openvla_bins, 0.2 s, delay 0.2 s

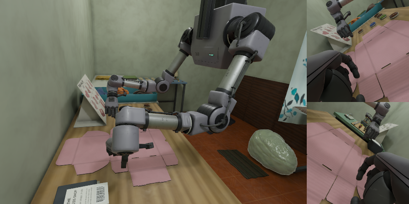R -233 105 973, -2 99 11, 21 11 -97, 20, tips 16 22 109, 23 70 109, 5 44 74, -11 40 66, -27 38 60. L -124 223 627, -13 87 48, 35 50 -80, 20, tips 16 -22 108, 23 -71 110, 5 -44 74, -11 -40 66, -27 -38 60. Base. Camera 1256, 6 -95 -31

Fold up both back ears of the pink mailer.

129 148 136 128 131 129 52 128 128 128 128 128 128 128 128 128 128 128 128 128 128 128 122 148 138 128 133 130 54 128 128 128 128 128 128 128 128 128 128 128 128 128 128 128 128 128 128
